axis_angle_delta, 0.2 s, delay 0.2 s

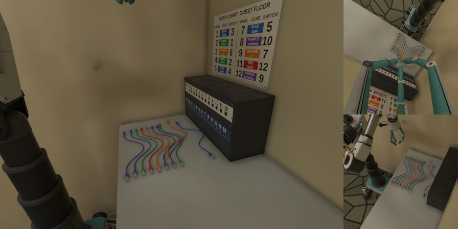R 427 -48 1386, 0 1 -100, 0 100 1, 17, tips 0 -15 200, 13 7 200, -13 7 200. Base. Camera 396 -608 1262, 22 89 -40, 96 -27 -6

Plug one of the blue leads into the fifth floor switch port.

position: 0.0 2.3 0.0; rotation: -1.00 -0.01 0.08 1.0; gripper: 1.8; thumb: 0.0 0.0 0.0; index: 0.0 0.0 0.0; middle: 0.0 0.0 0.0
base: 0.0 7.7 0.1
